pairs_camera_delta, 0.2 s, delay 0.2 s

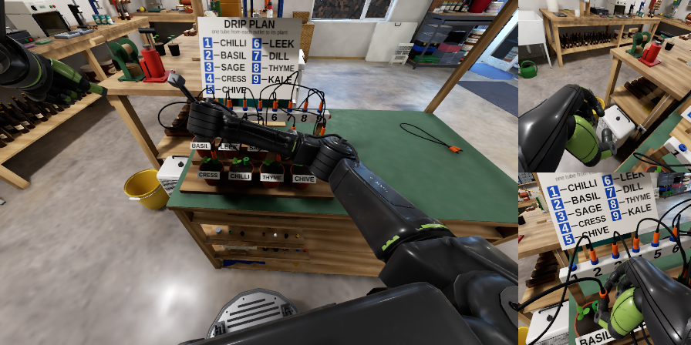R -168 -162 567, -56 13 82, 58 -64 50, 2, tips 18 33 107, 19 57 109, 6 45 62, -10 43 56, -22 42 51. L -361 -183 389, 28 0 96, 92 29 -27, 11, tips 17 -29 106, 18 -66 108, 6 -44 74, -10 -40 66, -21 -40 59. Base. Camera 492, 0 -67 -74

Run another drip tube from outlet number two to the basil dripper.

R: position x=+1 y=+0 z=+1 grip=-2 thumb thumb_x=+1 thumb_y=+8 thumb_z=-4 index index_x=+2 index_y=-10 index_z=-5 middle middle_x=+0 middle_y=+0 middle_z=+0 ring ring_x=+0 ring_y=+0 ring_z=+0 little little_x=+0 little_y=+0 little_z=+0 | L: grip=+1 thumb thumb_x=+0 thumb_y=+1 thumb_z=+1 index index_x=+0 index_y=+0 index_z=+0 middle middle_x=+0 middle_y=+0 middle_z=+0 ring ring_x=+0 ring_y=+0 ring_z=+0 little little_x=+0 little_y=+0 little_z=+0 | base forward=+0 left=+0 turn_left=+0.0
